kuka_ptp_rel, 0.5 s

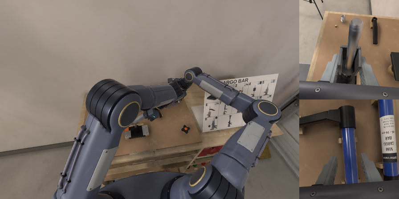R joints 51 67 77 85 -71 68 -64, 576 -237 99, 22 36 -91, 97 0 24, 42. L joints -54 62 -10 76 145 -99 147, 406 -4 184, 1 77 -64, 100 -1 0, 33. Torso joints 514. Base. Camera 50 -16 724, 64 -11 -76, -17 -99 0

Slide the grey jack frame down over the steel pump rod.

R: PTP_REL {A1 0.01, A2 -0.02, A3 0.00, A4 0.06, A5 -0.01, A6 -0.02, A7 0.05}
L: PTP_REL {A1 1.51, A2 5.79, A3 0.23, A4 0.69, A5 0.01, A6 5.48, A7 3.37}
L: GRIP(47.2)
